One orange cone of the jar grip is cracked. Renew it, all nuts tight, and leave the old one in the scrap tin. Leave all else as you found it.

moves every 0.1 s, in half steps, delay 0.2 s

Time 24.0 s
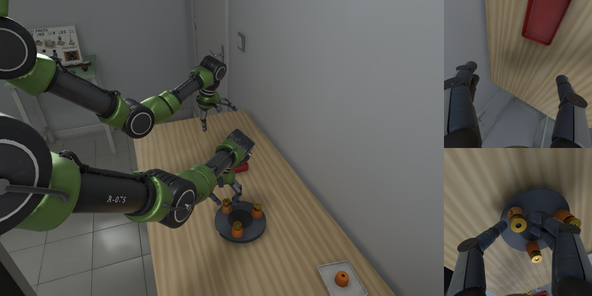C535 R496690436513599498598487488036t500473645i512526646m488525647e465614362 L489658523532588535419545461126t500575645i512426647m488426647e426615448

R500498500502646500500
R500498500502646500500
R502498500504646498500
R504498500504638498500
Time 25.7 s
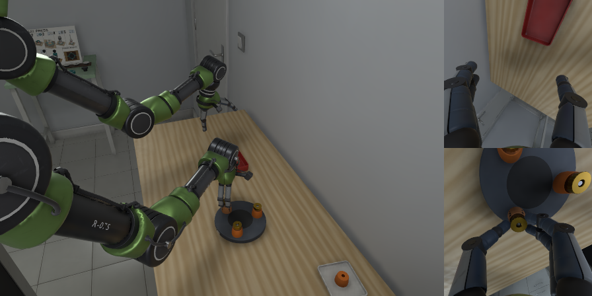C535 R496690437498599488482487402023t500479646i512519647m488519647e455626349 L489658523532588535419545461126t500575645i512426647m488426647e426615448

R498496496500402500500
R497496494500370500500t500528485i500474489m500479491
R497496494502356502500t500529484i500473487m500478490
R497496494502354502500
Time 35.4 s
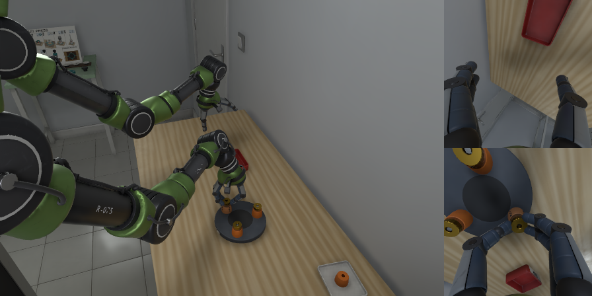C535 R497690436486599499401486500016t500483644i512515646m488516645e454622357 L489658523532588535419545461126t500575645i512426647m488426647e426615448

R498496500504404498500t500523489m500483493
R500496500504450500500t500523490i500483493
R500496498t500520491i500485494m500485494
R500496498t500521491i500484494m500484494
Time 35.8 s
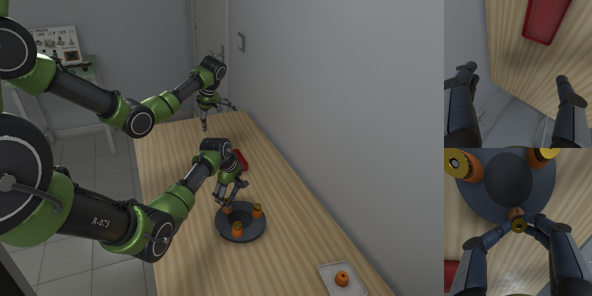C535 R497690437492599491431487428016t500483644i512515646m488516645e453626350 L489658523532588535419545461126t500575645i512426647m488426647e426615448

Rt500522490i500483493m500483493
Rt500516493i500487495m500487495
R500496498500502500500t500506498i500495498m500495498
R498496498500504500500t500499500i500501500m500501500
R498496498500506500500t500498500i500502500m500502500
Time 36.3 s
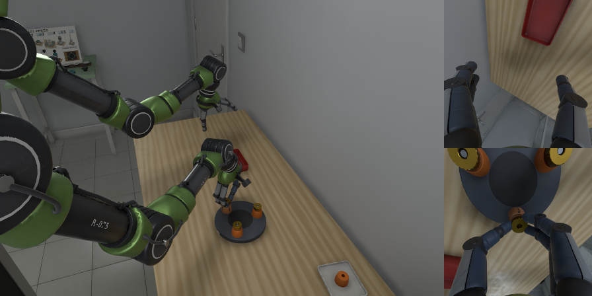C535 R497690437492599491437488424016t500483644i512515646m488516646e454626350 L489658523532588535419545461126t500575645i512426647m488426647e426615448

R498498496500514500500t500497500i500503500m500503500
R500498496500552500500t500496500i500503500m500504500
R499498494500594500500t500493500i500508499m500506500
R501498494500626498500t500494501i500507500
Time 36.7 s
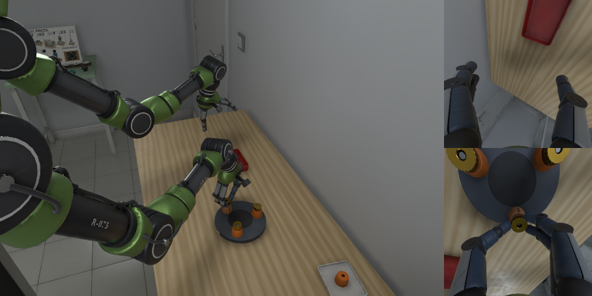C535 R497689437492599491434488426022t500480644i512518647m488519646e454626350 L489658523532588535419545461126t500575645i512426647m488426647e426615448

R501498494500638498500t500497501i500505500m500503501
R501498494500642498500t500499501
R499498494500642498500
R499498494500640500500
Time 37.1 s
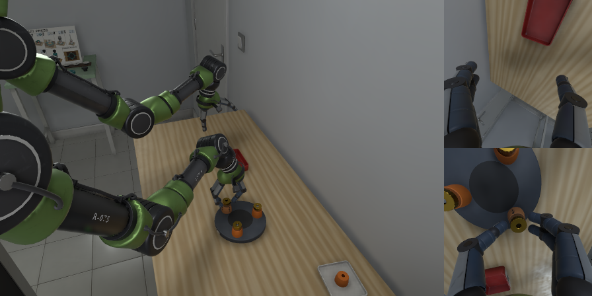C535 R497689436487599498403487481034t500474645i512525646m488525646e453624354 L489658523532588535419545461126t500575645i512426647m488426647e426615448

R497498494500640500500
R497498494500640502500
R497498494500642502500
R497496494500642502500
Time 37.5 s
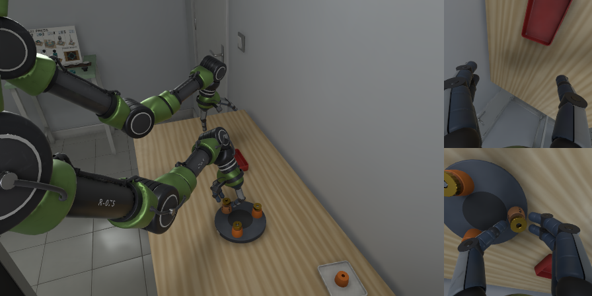C535 R497690436490599509422487561035t500474645i512525646m488525647e456617362 L489658523532588535419545461126t500575645i512426647m488426647e426615448

R495496494502640502500
R495496494502640502500
R495498494502640502500
R496496496500642502500
